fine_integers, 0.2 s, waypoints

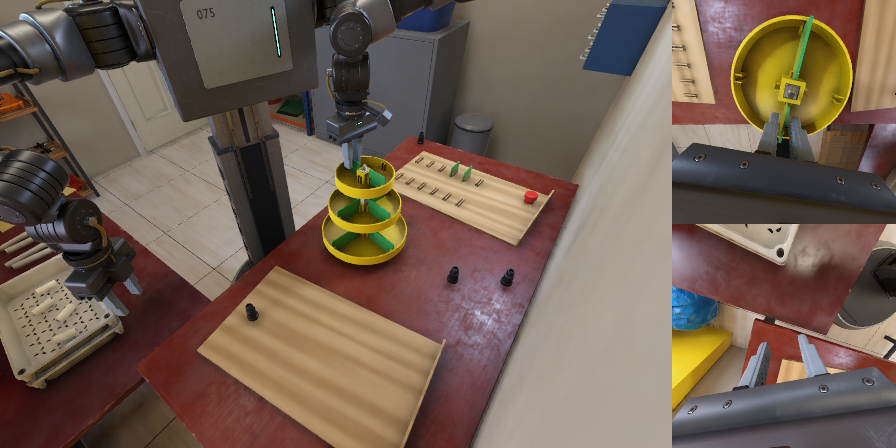R 384 -405 140, 0 0 -100, -81 59 0, 40. L 339 148 238, 0 0 -100, 15 -99 0, 16. Base. Camera 938 -217 679, -65 34 -68, 50 87 -5
38445,-40508,14028,-14261,27948,-20,3988,33863,14772,23814,-31307,-2414,17,1574,0,0,0

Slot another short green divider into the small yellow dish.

38444,-40506,14028,-14253,27941,-41,3988,33859,14803,24754,-31325,-2411,16,1574,-7,8,1
